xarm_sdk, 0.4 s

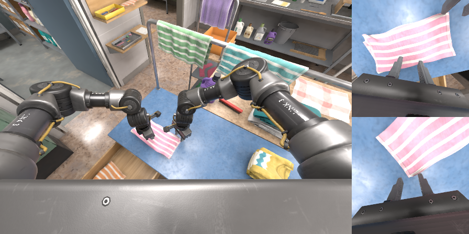R 429 -21 915, -5 8 -100, 82 58 0, 40. L 431 141 948, 10 -8 -99, -89 -45 -5, 40. Base. Head 0 58. Camera 119 2 1625, 53 0 -85, 0 -100 0
right.set_servo_cartesian([429.1, -21.1, 915.0, 180.0, -5.3, 125.3])
right.set_gripper_position(311)
left.set_servo_cartesian([430.7, 141.2, 947.7, -177.1, -6.5, -63.6])
left.set_gripper_position(308)
base.move(0.0, 0.0, 0.0)
head.move(-0.1, 58.1)

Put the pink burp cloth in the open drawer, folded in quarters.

right.set_servo_cartesian([428.0, -19.4, 903.7, 178.9, -7.2, 137.6])
left.set_servo_cartesian([388.5, 102.1, 938.6, -177.4, -9.3, -50.9])
